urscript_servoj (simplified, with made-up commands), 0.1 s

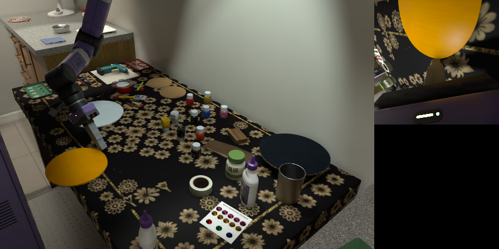R joints 78 -31 55 112 54 -71 35, 61 -244 15, 14 -57 -81, -19 78 -59, 0. Torso joints 425. Camera -251 -1070 618, 54 65 -53, 77 -64 0
servoj([1.3599, -0.5386, 0.9594, 1.9603, 0.9439, -1.2382, 0.6031])
rq_move(255)
set_torso([0.425])

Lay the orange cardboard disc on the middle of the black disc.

servoj([1.3611, -0.5527, 0.9850, 2.0164, 0.9573, -1.2729, 0.6268])
rq_move(220)
